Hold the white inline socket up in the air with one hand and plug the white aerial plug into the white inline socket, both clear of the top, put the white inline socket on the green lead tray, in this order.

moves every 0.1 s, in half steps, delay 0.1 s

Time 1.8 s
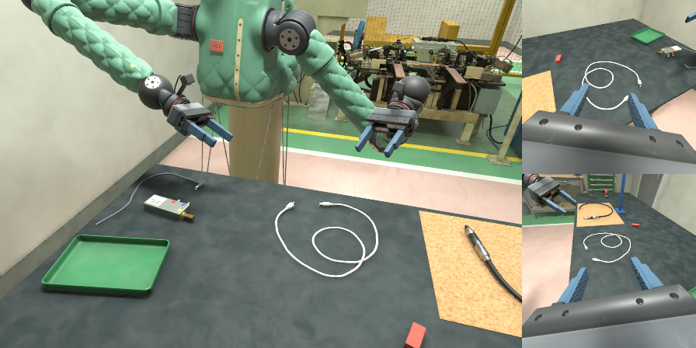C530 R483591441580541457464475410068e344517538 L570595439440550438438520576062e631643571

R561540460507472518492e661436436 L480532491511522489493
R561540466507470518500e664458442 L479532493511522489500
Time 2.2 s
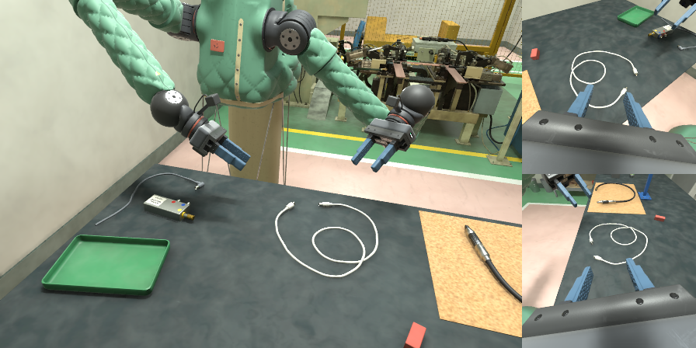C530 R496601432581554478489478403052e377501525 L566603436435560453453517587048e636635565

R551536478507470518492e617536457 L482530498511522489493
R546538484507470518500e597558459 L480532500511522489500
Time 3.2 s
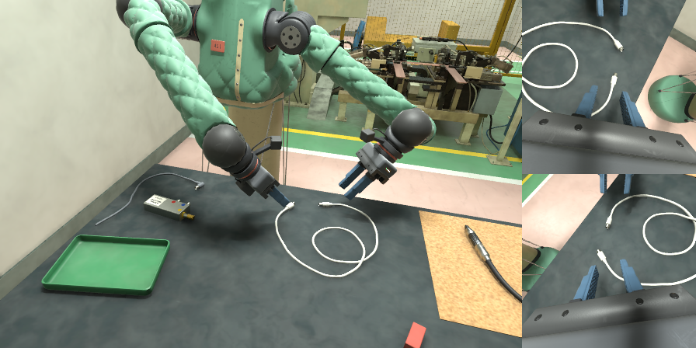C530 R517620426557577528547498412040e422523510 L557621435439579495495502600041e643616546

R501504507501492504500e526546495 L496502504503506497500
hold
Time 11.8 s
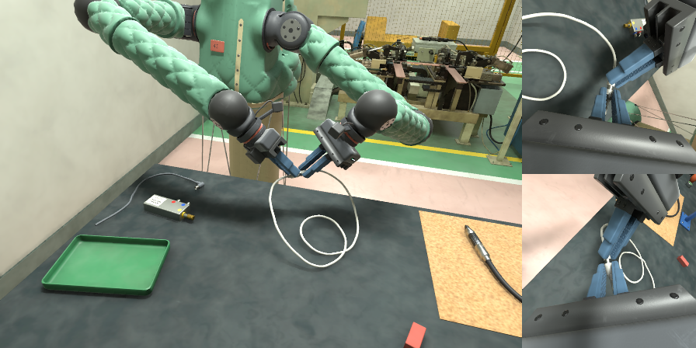C530 R525605431572569492536453420012e393525513 L529605433435576505460459582011e634610524

L503496503
L504496504
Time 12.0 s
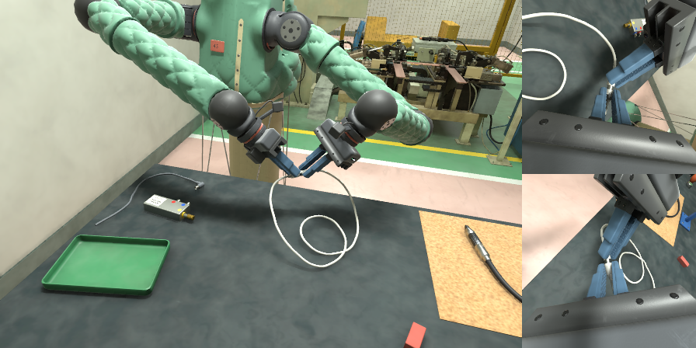C530 R525605431572569492537453420012e393525513 L529605433435576505460459582011e634610525

hold
hold
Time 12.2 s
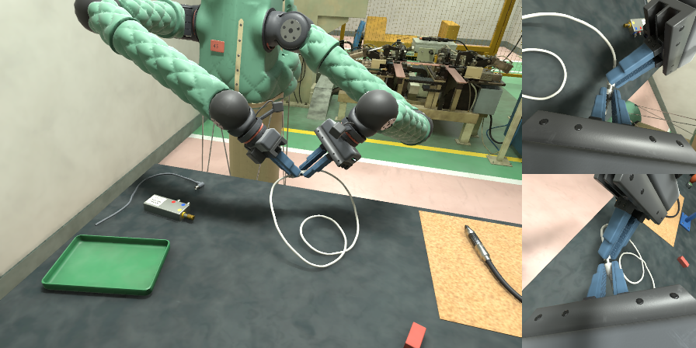C530 R525605431572569492537453420012e393525513 L530605433435576505460459582011e634610525

hold
L500496503
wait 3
L500496503500500500519
hold
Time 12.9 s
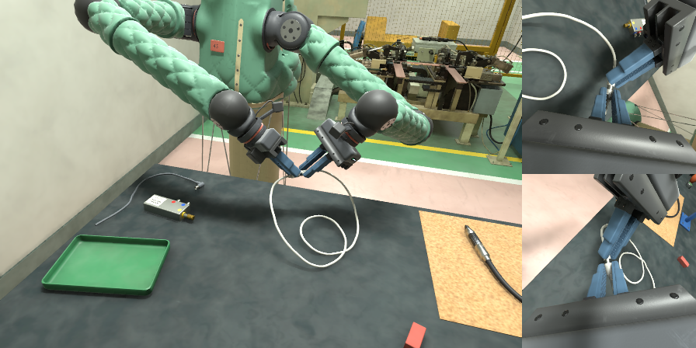C530 R525605431572569492536453420012e393525513 L529605433435576505460459582011e634610525

hold
hold
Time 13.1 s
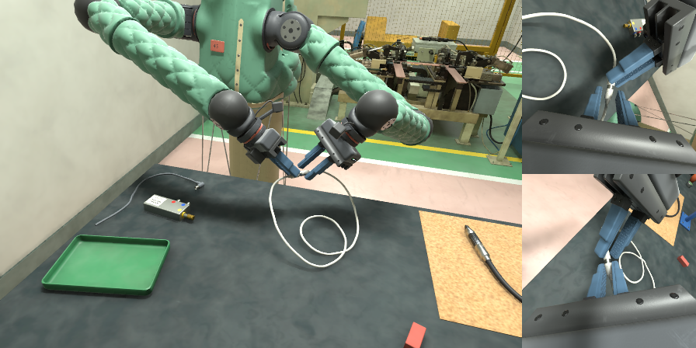C530 R525605431572569492536453420012e393525513 L530605433435575505460459582030e634610525

L504492504
L517478506
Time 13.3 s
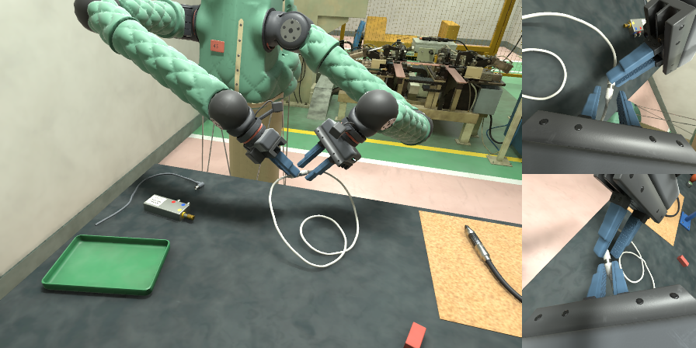C530 R524605431572569492536453420012e393525513 L530605433435576505460459582030e634610525

L528466512497500497506
L535458519490500496500
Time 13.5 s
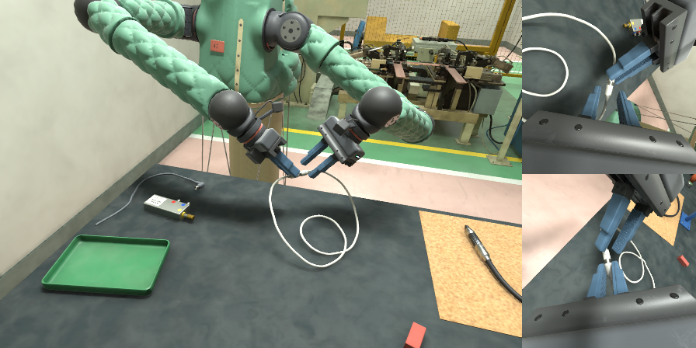C530 R525605430572569492536453420012e393525513 L532603433435576505459460582036e636609525

R497490503 L535456527483500494503
R492480500500502500500 L533460534478500491500e528484532
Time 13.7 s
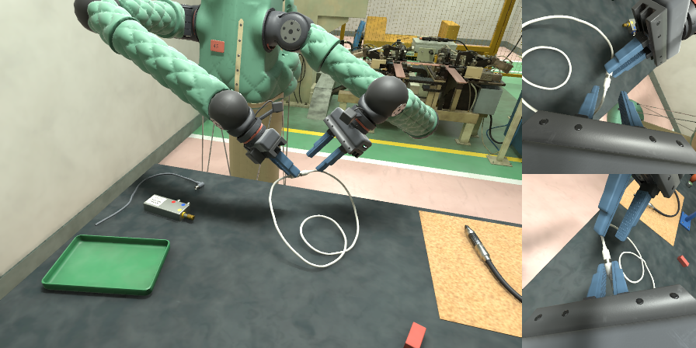C530 R525605431572569492536453420012e393525513 L536598435436577501459465584039e639606527

R480462494503506500500 L530466540475500488503e525494537
R465440484506510500500 L527468549472500488500e523502544
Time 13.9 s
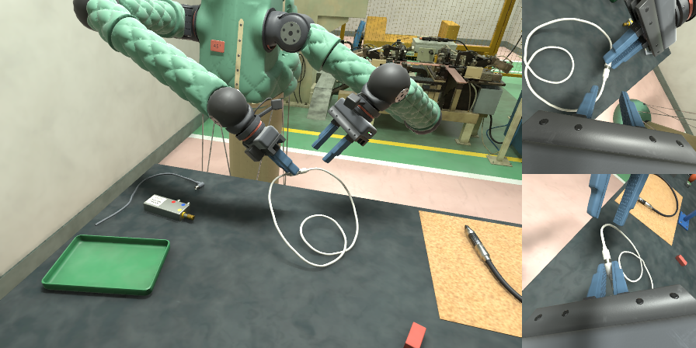C530 R523603430572569491535453419012e393523514 L540594439439579494457474587042e643603532

R451428475506512500500 L525472554472500488500e515518547
R444426471506512500500 L520476553476498490500
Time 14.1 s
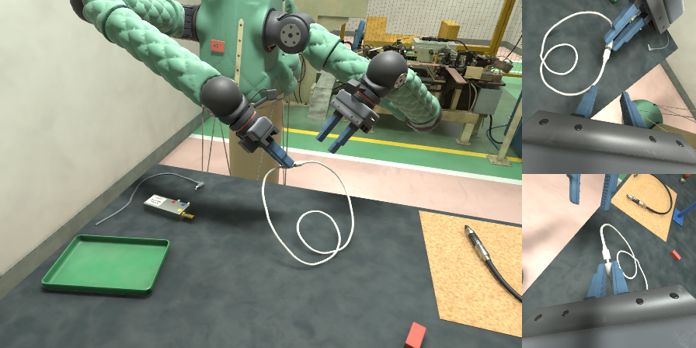C530 R519596428571570490532455416012e391519515 L543591445443581485456486589042e646604537

R438428465507512499500 L516480546482498493503
R433434462507512499500 L509488533489500494500
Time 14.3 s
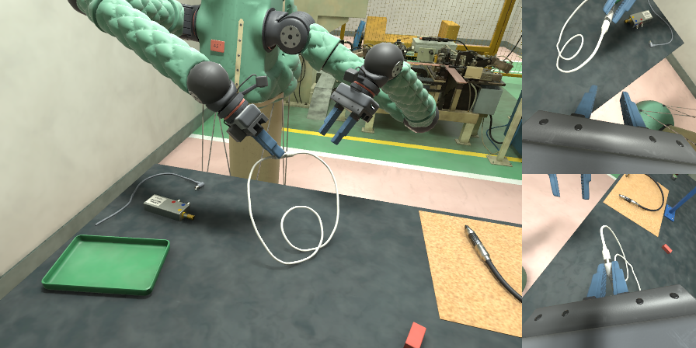C530 R513588424571570488528457414012e387515517 L545589450446581477455495589045e647607543

R429440458507514499500 L504492521493502496500
R427444456506514500500e493486507
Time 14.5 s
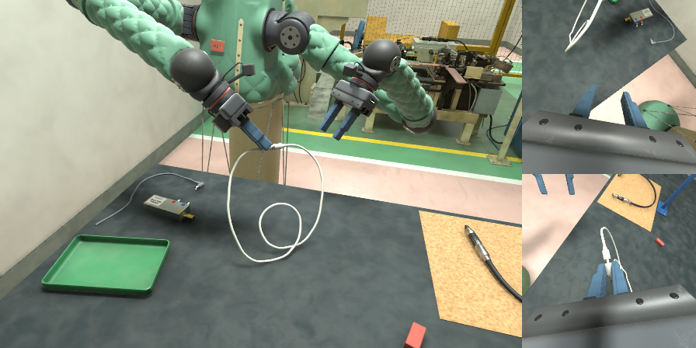C530 R505581420570570487524460412012e384512519 L546588453447581474455499589045e647609546

R423448455506514500500 L500496506
R422454453507514499500
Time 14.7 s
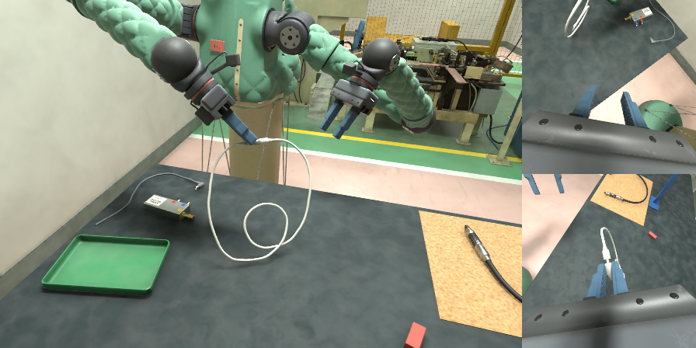C530 R497575414570570485519462409012e382509520 L547588453448581474456500590045e647610547

R420464452507514499500
R415470449506516500500
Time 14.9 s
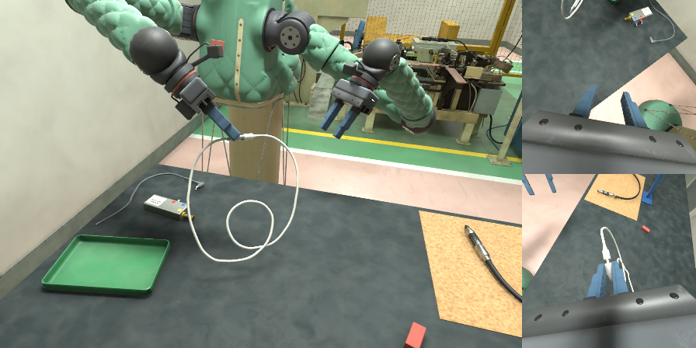C530 R488571409569570483513465407012e380508521 L547588454447581474456500590045e647610547

R416476451506516500500e506512494
R416482451507516499500
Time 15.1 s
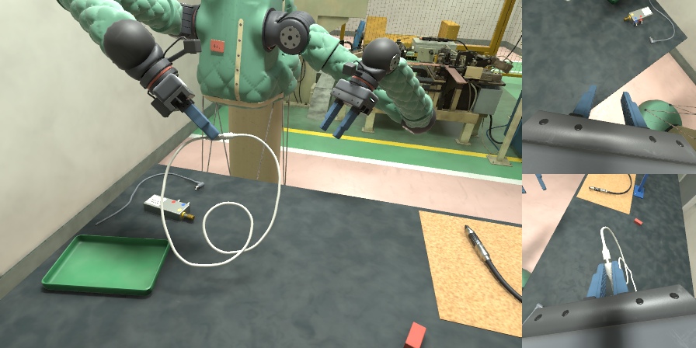C530 R479569403568571481508467406012e377509522 L547588453448581474456500590045e647610547

R415490449507516499500
R415500449508518500500
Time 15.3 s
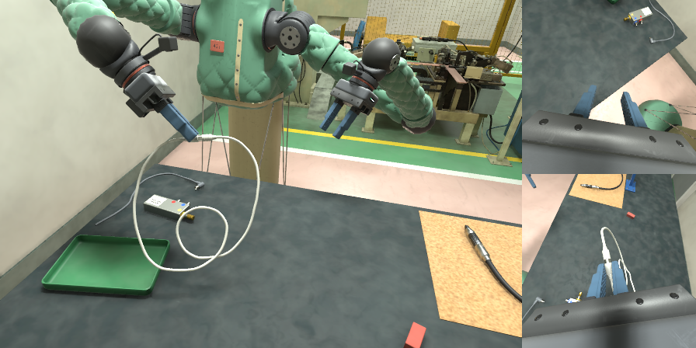C530 R469567397567571479502470405012e377509522 L547588453447581474456500590045e647610547

R413508450508518500500
R415514452508520500500e523540481
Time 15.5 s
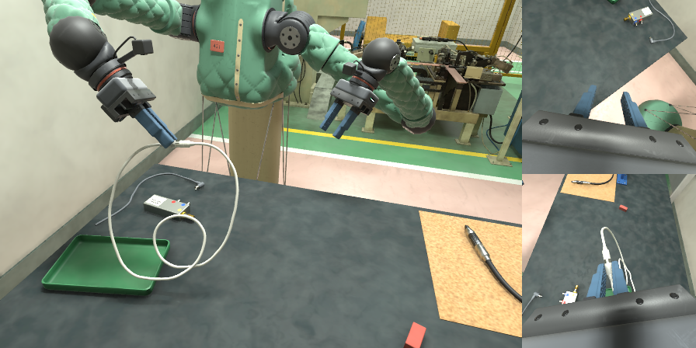C530 R460568391566572477496474404012e376511522 L547588453447581474456500590045e647610547

R417526455508520500500e529544478
R421536459508520500500
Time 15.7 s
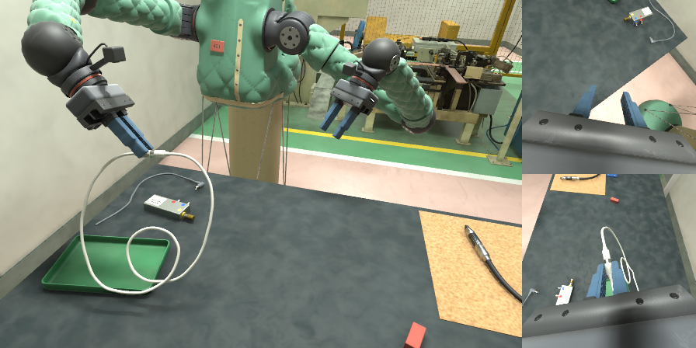C530 R451570385564572475488477403012e377514521 L547588453448581474456500590045e647610547

R424548462510522499500
R430560468510522499500
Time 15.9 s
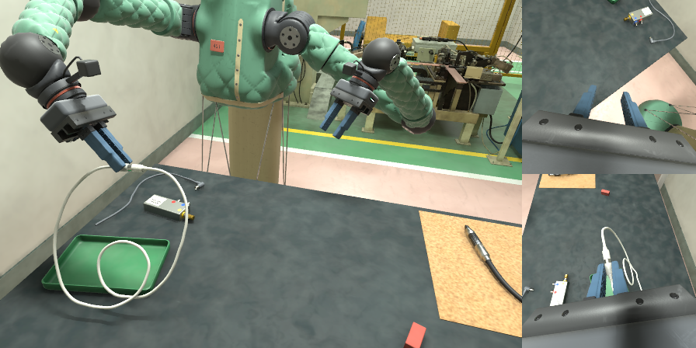C530 R442575381563573473481481404012e377518520 L547588453447581474456500590045e647610547

R437572475511524500500
R447580485511526500500
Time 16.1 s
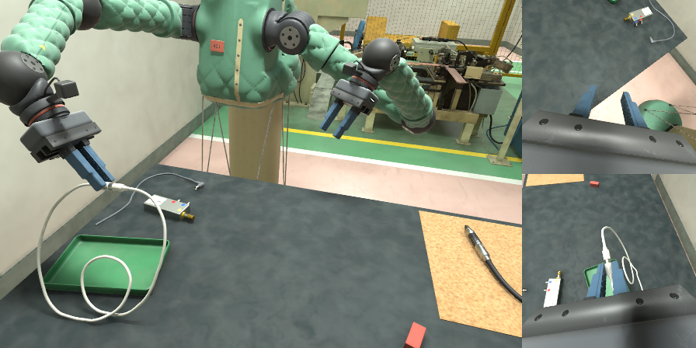C530 R435583377561574471473485405012e378523518 L547588453448581474456500590045e647610547

R459586495511526500500
R472592505513526499500e517554486
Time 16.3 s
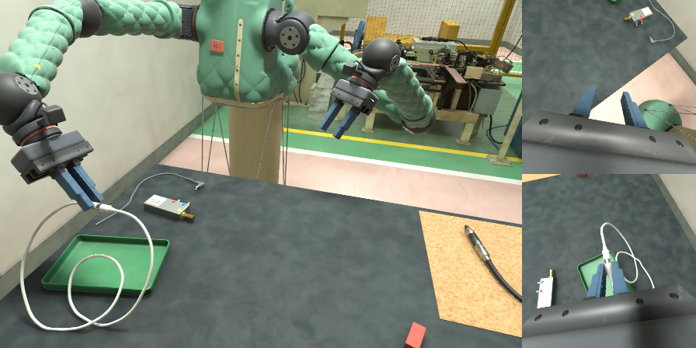C530 R429592375558575469463490407012e378528517 L547588453447581474456500590045e647610547

R483594514513526499500e516544488
R495596524511526500500
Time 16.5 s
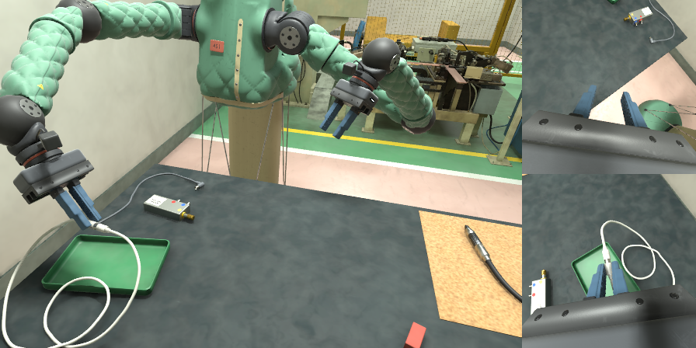C530 R427603376555577467454495411012e377532517 L547588453448581474456500590045e647610547

R505588531508522500500
R515578536506512500500
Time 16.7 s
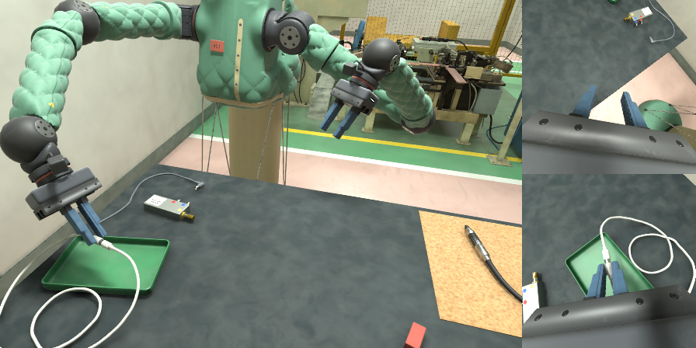C530 R427614378552578465446499416012e375533518 L547588453447581474456500590045e647610547

R519564537
R521548536
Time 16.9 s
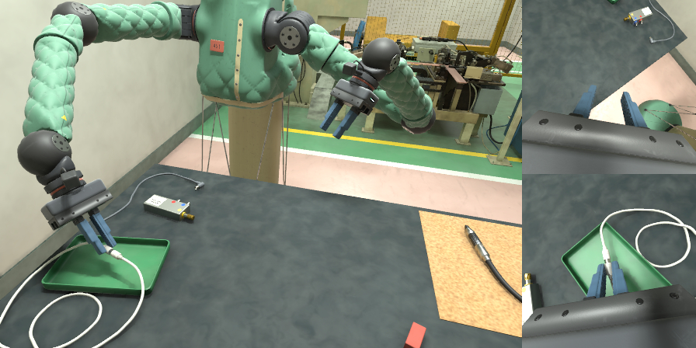C530 R429623382551579465443500418012e373535518 L547588453447581474456500590045e647610547

R516530531
R512518524
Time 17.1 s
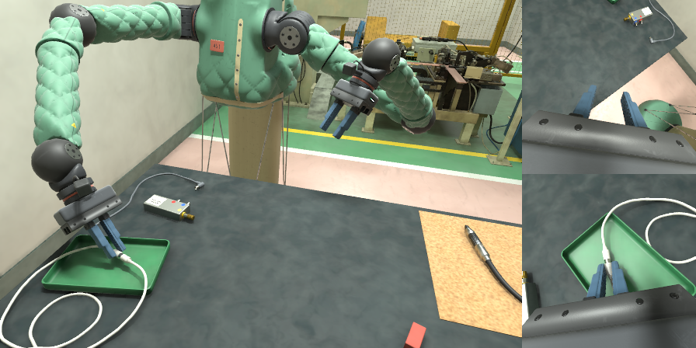C530 R431627385551579465443500418012e371536519 L547588453447581474456500590045e647610547

R508508514
hold
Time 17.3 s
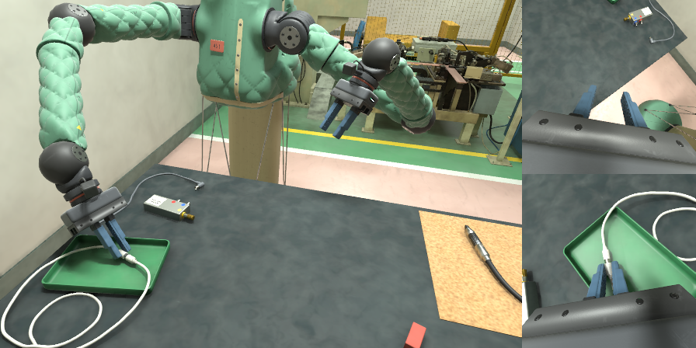C530 R432629387551579465443500418012e370536519 L547588453447581474456500590045e647610547

hold
hold
R499496504500500500512
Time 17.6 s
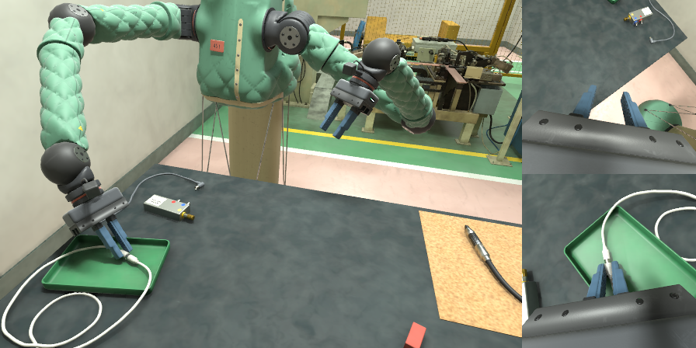C530 R433630387551579465444500417012e370536519 L547588453447581474456500590045e647610547

hold
hold
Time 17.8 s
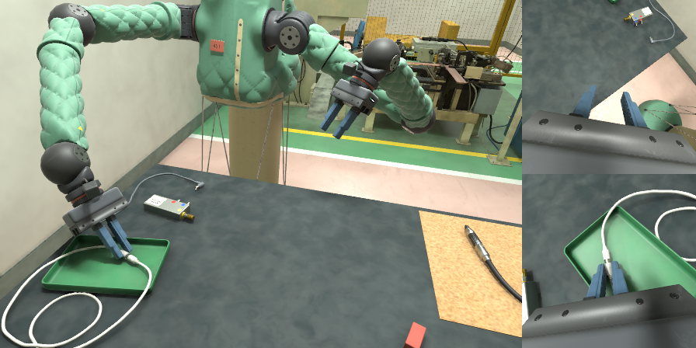C530 R433630387551579465444500417014e370536519 L547588453447581474456500590045e647610547

hold
hold
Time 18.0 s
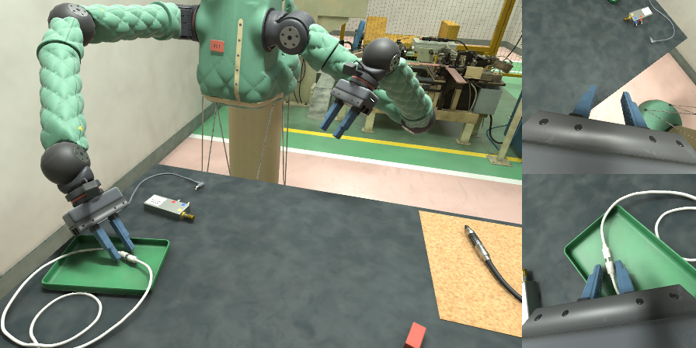C530 R432630387551579465444500417024e370536519 L547588453447581474456500590045e647610547

R497484506
R491466511
